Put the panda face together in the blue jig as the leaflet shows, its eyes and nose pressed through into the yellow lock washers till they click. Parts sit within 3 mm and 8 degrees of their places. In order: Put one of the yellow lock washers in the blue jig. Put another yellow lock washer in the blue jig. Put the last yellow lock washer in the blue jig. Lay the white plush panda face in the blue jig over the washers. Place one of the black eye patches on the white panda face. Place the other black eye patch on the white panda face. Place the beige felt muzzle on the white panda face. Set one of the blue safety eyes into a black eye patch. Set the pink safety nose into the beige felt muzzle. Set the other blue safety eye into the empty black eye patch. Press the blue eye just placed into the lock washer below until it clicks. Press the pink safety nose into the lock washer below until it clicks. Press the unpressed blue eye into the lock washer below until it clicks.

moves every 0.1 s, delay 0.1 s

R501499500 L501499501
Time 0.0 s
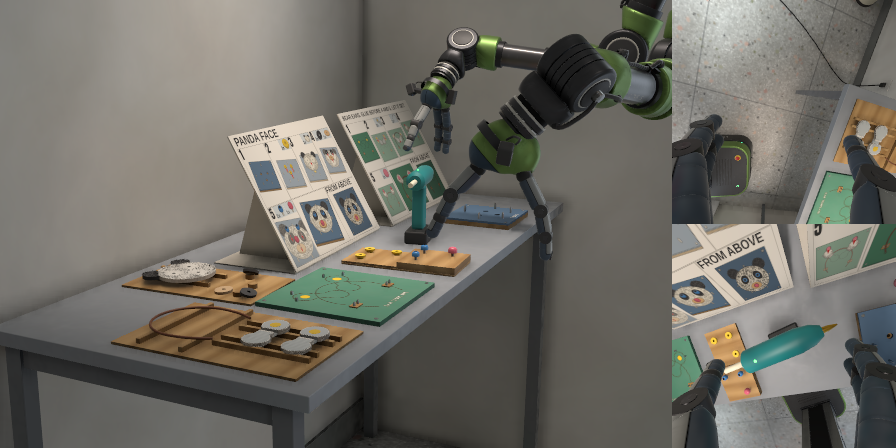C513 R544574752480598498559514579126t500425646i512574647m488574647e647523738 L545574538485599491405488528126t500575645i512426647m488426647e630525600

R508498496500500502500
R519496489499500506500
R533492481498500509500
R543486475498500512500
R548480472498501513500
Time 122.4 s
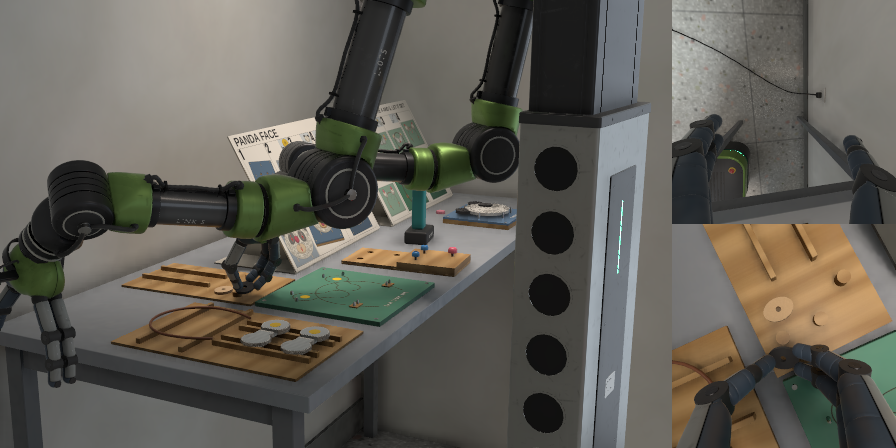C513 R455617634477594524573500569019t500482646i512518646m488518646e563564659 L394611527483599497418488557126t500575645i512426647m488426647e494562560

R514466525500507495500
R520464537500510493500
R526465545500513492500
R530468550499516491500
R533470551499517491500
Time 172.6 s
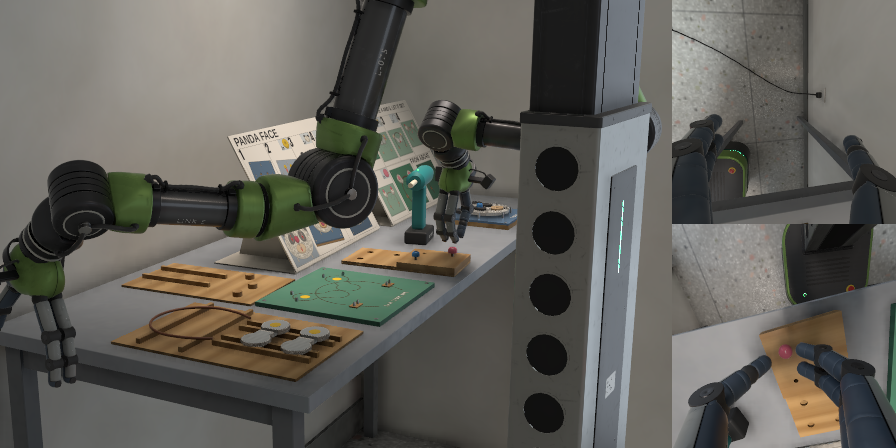C513 R555611695500600500442500418026t500478645i512521647m488521647e622553643 L394611527483599497418488557126t500575645i512426647m488426647e494562560

hold
R499505502
R498510504
R498514503
R500514502
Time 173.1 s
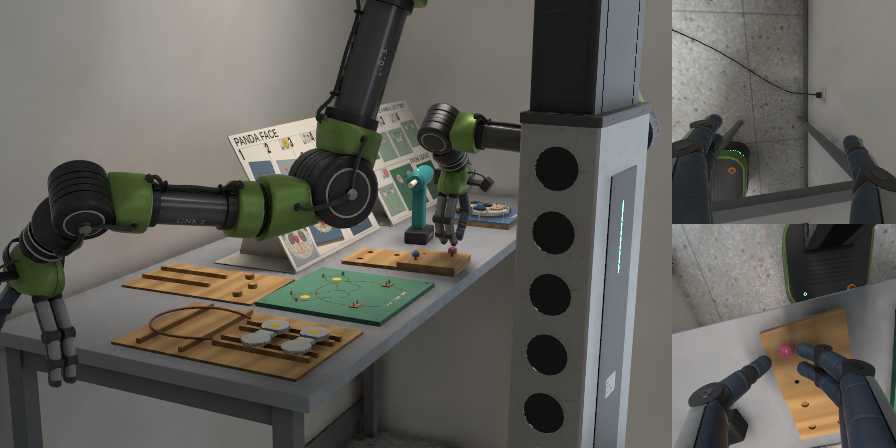C513 R554612696500600500442500418026t500478645i512521647m488521647e621553643 L394611527483599497418488557126t500575645i512426647m488426647e494562560

R500513501
R501511501
R501509500
R501506500
hold
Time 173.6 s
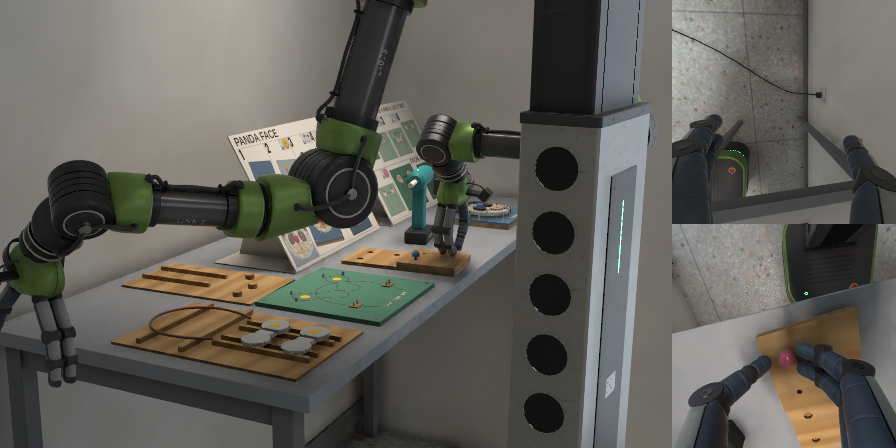C513 R554618696500600500442500418026t500478645i512521647m488521647e620554643 L394611527483599497418488557126t500575645i512426647m488426647e494562560

hold
R501501500
hold
hold
Rt500503500i500495500m500496500
Rt500504500m500495500
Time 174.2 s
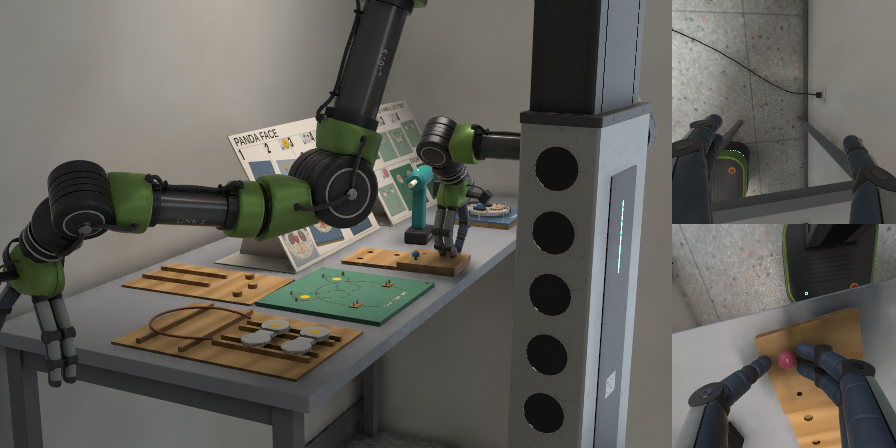C513 R554619696500600500442500418026t500478645i512521647m488521647e620554643 L394611527483599497418488557126t500575645i512426647m488426647e494562560

Rt500504500i500494500m500495500
Rt500504500i500494500m500495500
Rt500504500i500494500m500495500
Rt500504500i500494500m500495500
Rt500502501i500497500m500495500
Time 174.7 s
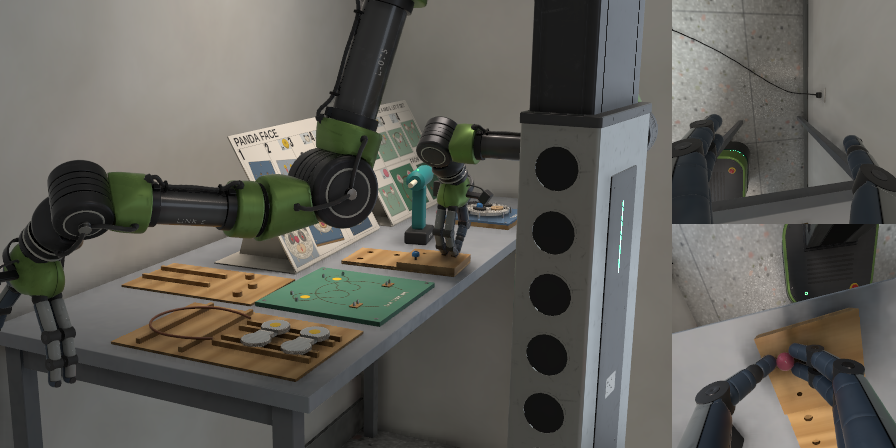C513 R554619696500600500442500418013t500484645i512513647m488514647e620554643 L394611527483599497418488557126t500575645i512426647m488426647e494562560

Rt500501499i500498499m500498499
Rt500506498i500495498m500496498
Rt500510496i500492497m500494497
Rt500508497i500494497m500495498
Ri500493497m500494498
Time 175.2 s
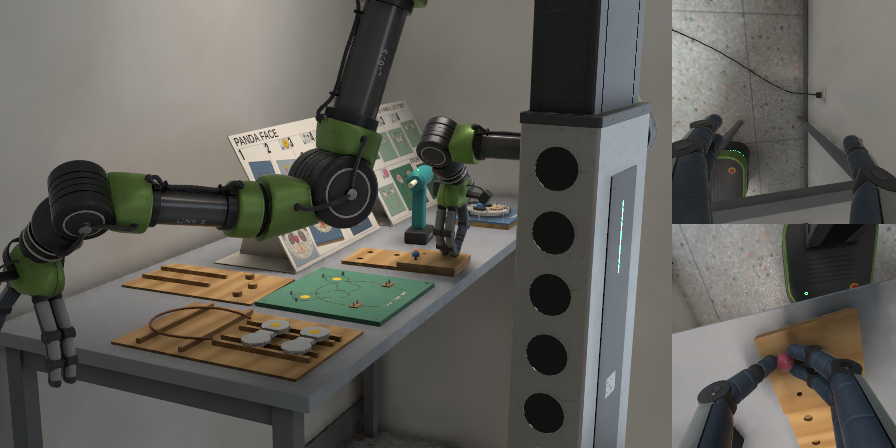C513 R554619696500600500442500418010t500485645i512512647m488513647e620554643 L394611527483599497418488557126t500575645i512426647m488426647e494562560

hold
hold
R501492501
R501482502
R502470507499501498500
R504462514499502496500
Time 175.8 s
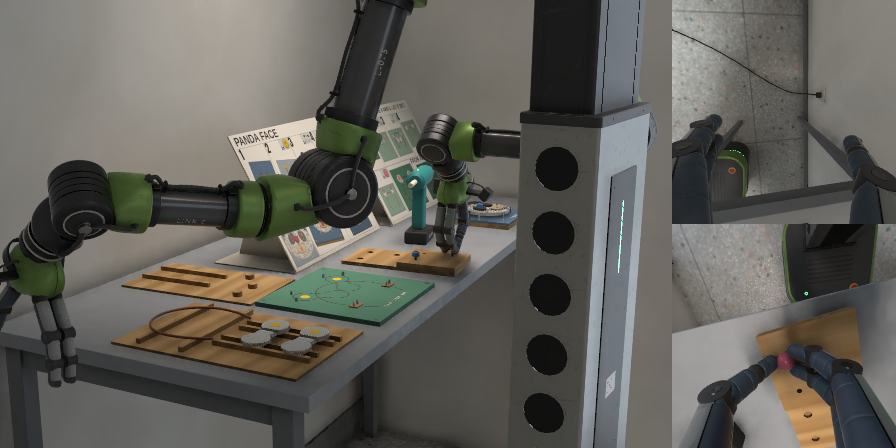C513 R554616696500600500442500418010t500485645i512512647m488513647e620554643 L394611527483599497418488557126t500575645i512426647m488426647e494562560

R507458527498503493500
R512458539497504491500t500507497i500492497m500493497
R517462549497504490500t500508497i500491497m500492497
R522468554498504491500t500509497i500490497m500491497
R528478556499503495500
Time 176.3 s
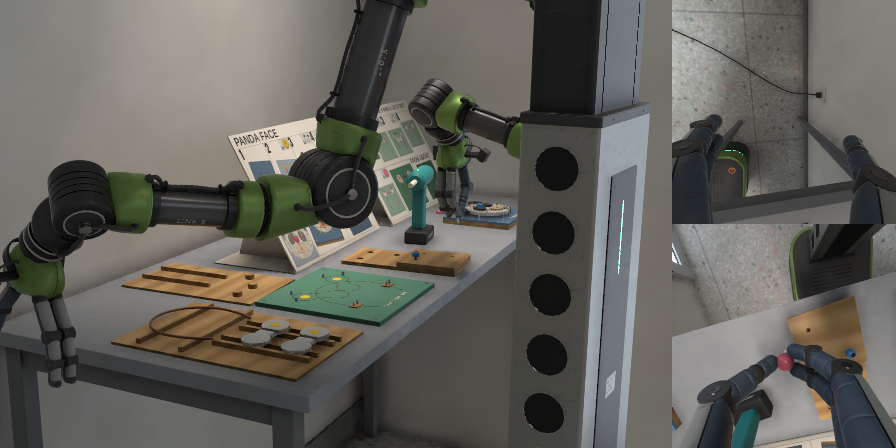C513 R557599708509600496439503421010t500486645i512512647m488513646e606559641 L394611527483599497418488557126t500575645i512426647m488426647e494562560

R534487556501502499500
R538496556502501503500t500510496i500491496m500492497
R539503556503501506500
R536508557504501507500
R533511559504501507500
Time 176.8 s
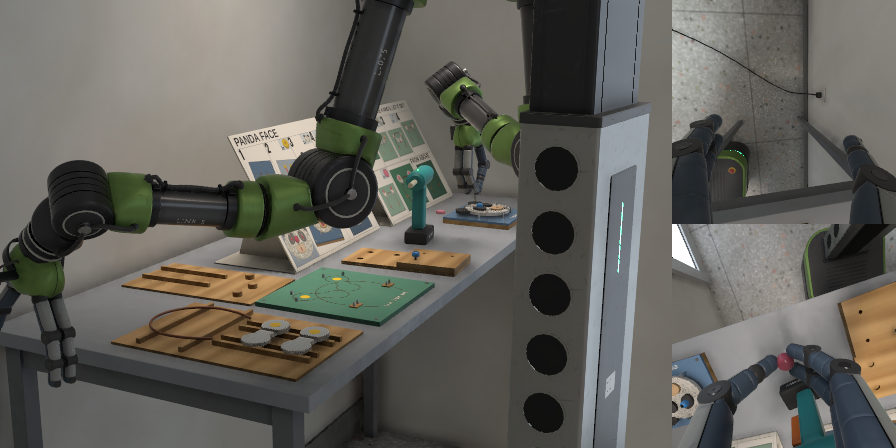C513 R571594733509599495436502423009t500485645i512511647m488512647e587564646 L394611527483599497418488557126t500575645i512426647m488426647e494562560

R528512561504501506500
R524512562503502505500
R521512564
R519511564502501502500
R518509564
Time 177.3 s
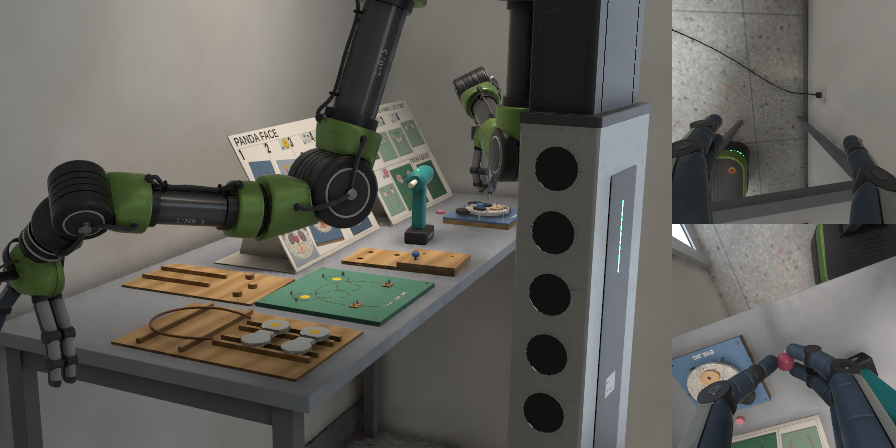C513 R582598759500600499434499424009t500486645i512511647m488512647e579566664 L394611528483599497418488557126t500575645i512426647m488426647e494562560

R518508563501499501500
R518506561501497501500
R519506556501496500500
R518508547501494500500
R516512537501493499500
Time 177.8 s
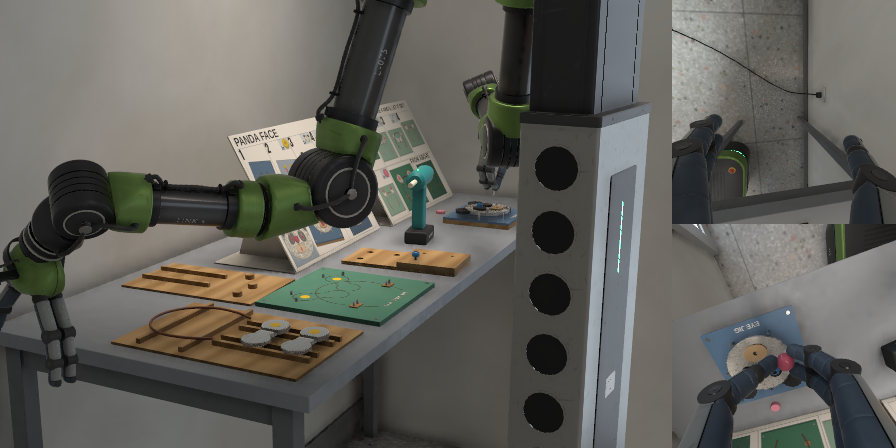C513 R590602786499600499436499423009t500486645i512511647m488512647e579563688 L394611528483599497418488557126t500575645i512426647m488426647e494562560

R511517523501494500500
R506520512501496500500
R502515504
Rt500506498i500493497m500494498
hold
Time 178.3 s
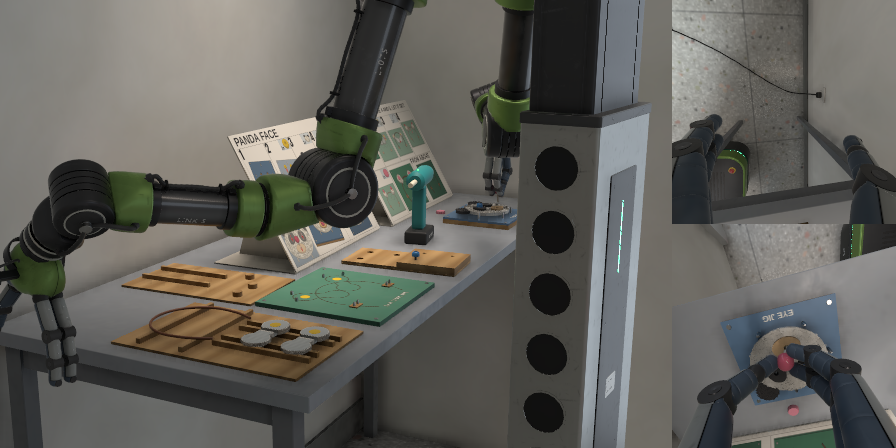C513 R594608797500600499442499419009t500486645i512511647m488512647e581560697 L394611528483599497418488557126t500575645i512426647m488426647e494562560

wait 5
R501499499
hold
hold
R501500498501500500500
R500501497503500501500
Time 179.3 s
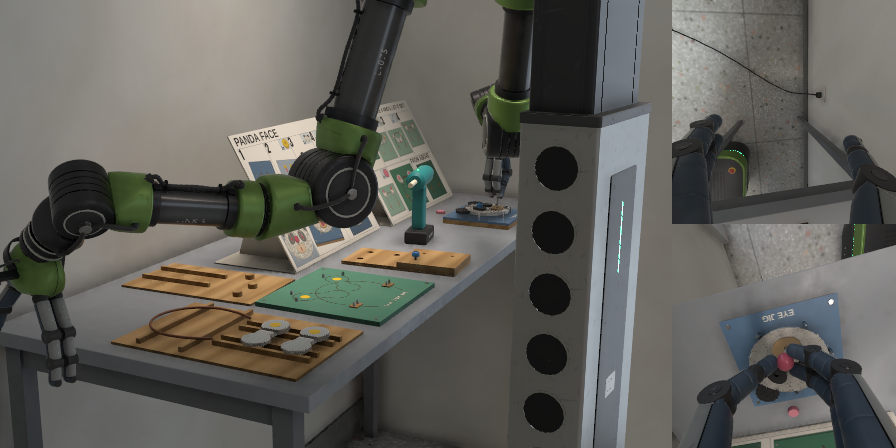C513 R594609797500600500442500418010t500485645i512511647m488512647e581560696 L394611528483599497418488557126t500575645i512426647m488426647e494562560

R500502497
R500503498
R501503499
R501504499
R501504500
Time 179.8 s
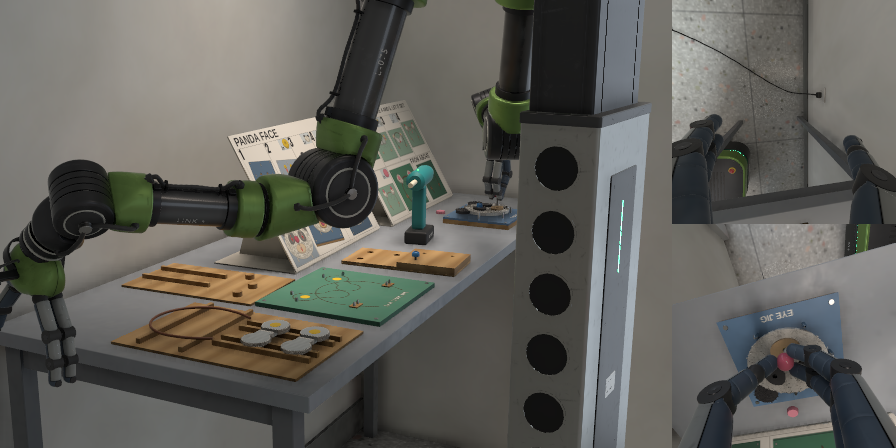C513 R594610796499600503442501418010t500485645i512511647m488512647e581561694 L394611528483599497418488557126t500575645i512426647m488426647e494562560

R500503500
R500503500
hold
R501501499
hold
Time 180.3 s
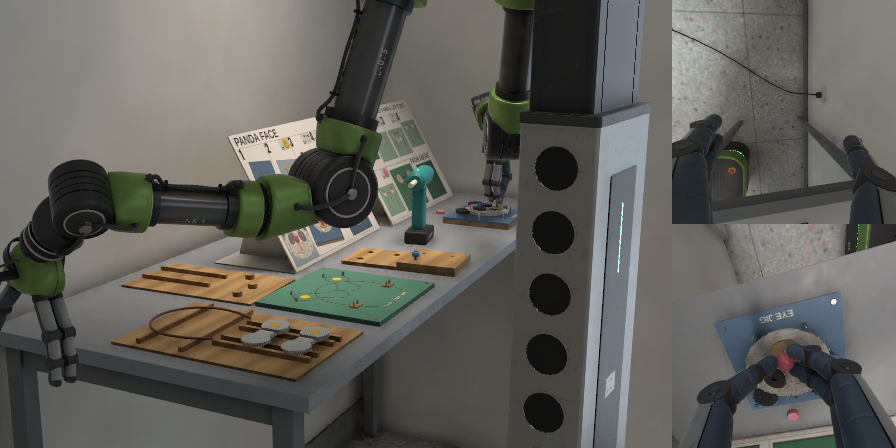C513 R594612796499600503442501418010t500485645i512511647m488512647e581561694 L394611528483599497418488557126t500575645i512426647m488426647e494562560

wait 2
R501500501
R502500501
R502501501
R501502500
R501503500
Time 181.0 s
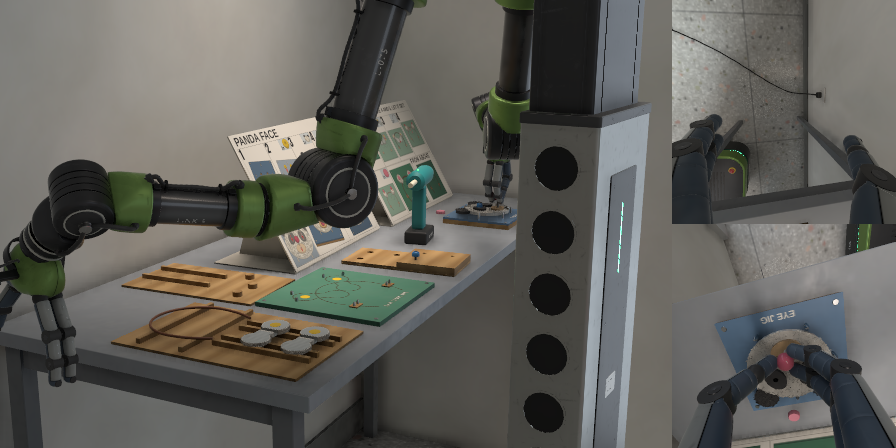C513 R594612796499600503442501418010t500485645i512511647m488512647e581561695 L394611528483599497418488557126t500575645i512426647m488426647e494562560

R501503500
R501503500
R501503500
R501503500
hold
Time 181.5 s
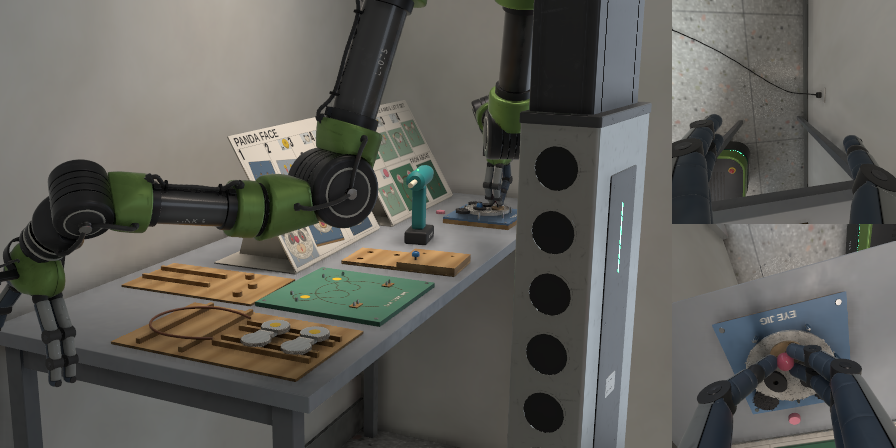C513 R594614797499600502442501418010t500485645i512511647m488512647e581561695 L394611528483599497418488557126t500575645i512426647m488426647e494562560

R501501499
hold
R500500499
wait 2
Rt500503499i500497499m500497499
Rt500499500i500499500m500499500
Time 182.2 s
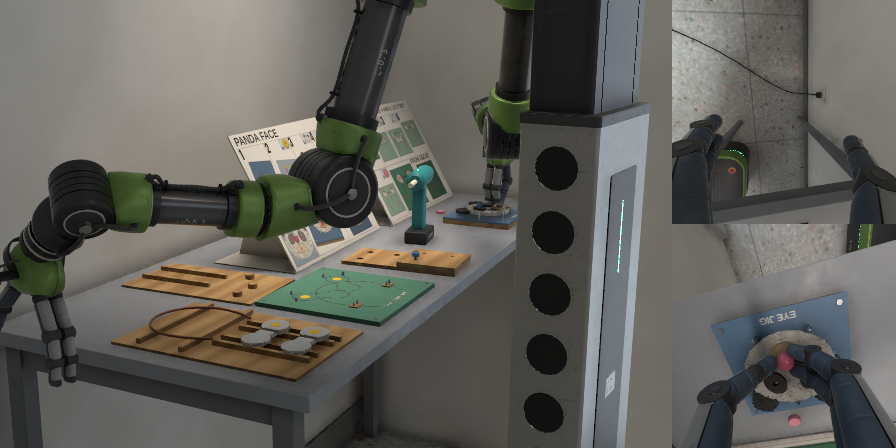C513 R594614797499600503442501418010t500485645i512511647m488512647e581561695 L394611528483599497418488557126t500575645i512426647m488426647e494562560

Rt500499500i500501500m500502500
Rt500498500i500503500m500503500
Rt500497500i500504500m500504500
Rt500495500i500508500m500507500
Rt500496500i500506500m500505500
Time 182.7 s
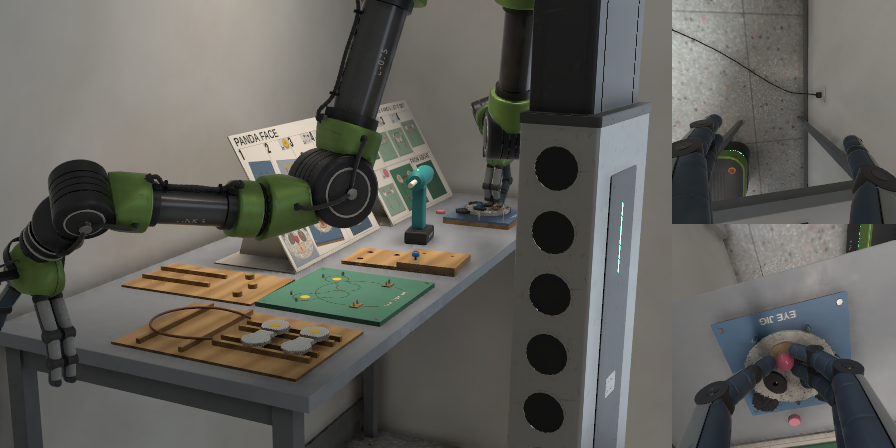C513 R594614797499600503442501418015t500482645i512514647m488515647e581561695 L394611528483599497418488557126t500575645i512426647m488426647e494562560

Rt500499500
hold
hold
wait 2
R501491500t500499500
R500482498
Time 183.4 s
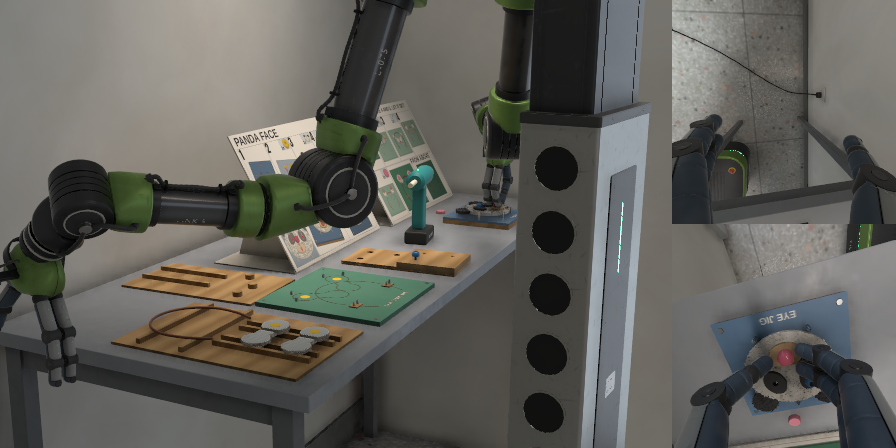C513 R594614797499600503442501418023t500480645i512520647m488520647e581561695 L394611528483599497418488557126t500575645i512426647m488426647e494562560

R496473489
R490470476499501501500
R483475460
R478481448498502502500
R475488441497502501500
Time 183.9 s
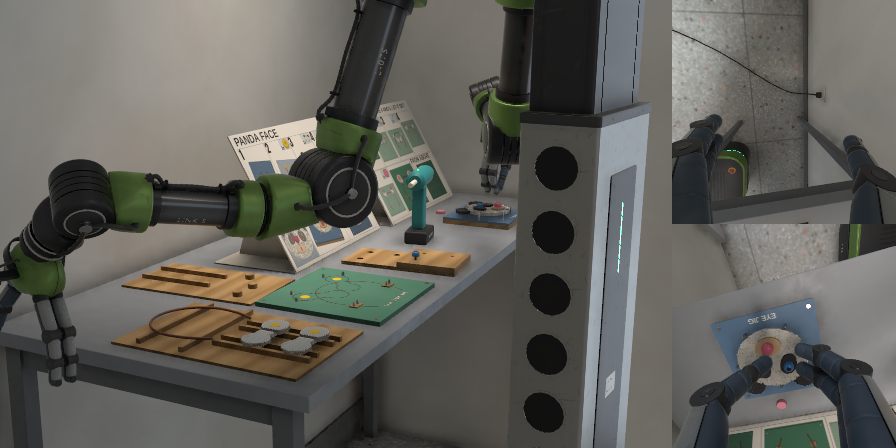C513 R590603788498600502441501419024t500479645i512520647m488520647e580562689 L394611528483599496418488557126t500575645i512426647m488426647e494562560

R474489439497502501500
R473489439496501500500
R473488440496501500500
R473486441496500500500
R473485441496500500500
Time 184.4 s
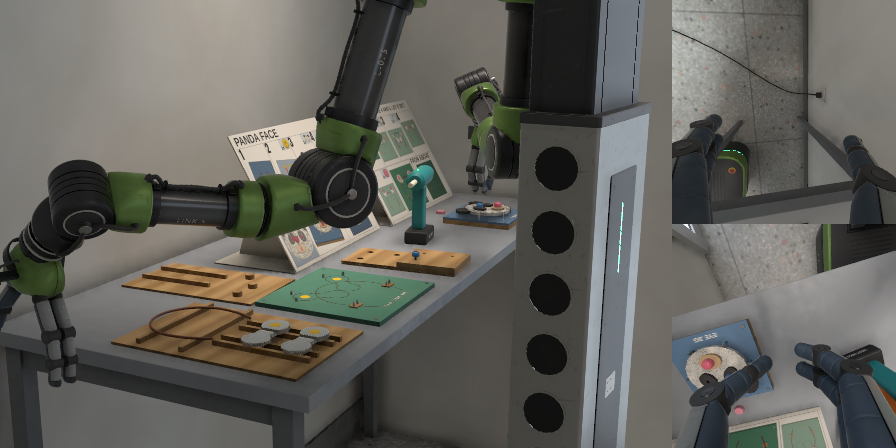C513 R579598762498600499439498420024t500479645i512520647m488520647e579566668 L394611528483599497418488557126t500575645i512426647m488426647e494562560

R473484441496499500500
R472484441496498499500
R472485442496497499500
R471487442496497499500
R470491442496496499500
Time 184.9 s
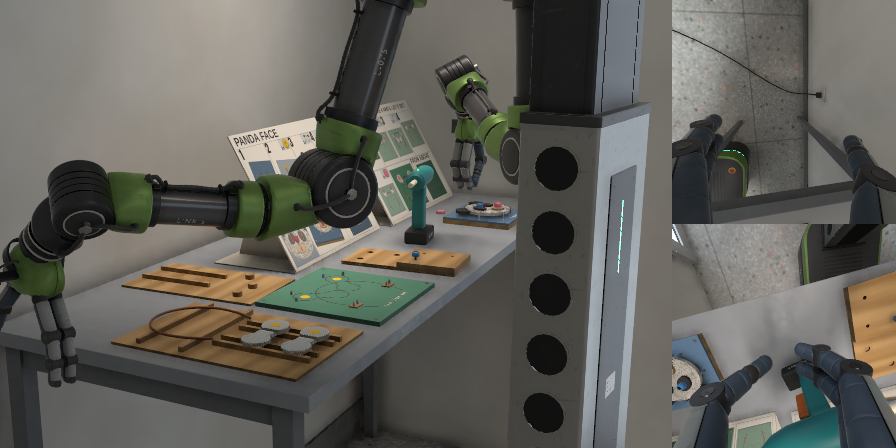C513 R567591736500600494441495419024t500479645i512520647m488520647e584565651 L394611527483599497418488557126t500575645i512426647m488426647e494562560

R469496442496495498500
R467503443497493498500
R466509444497492499500
R466516446498492500500
R466521448499492502500
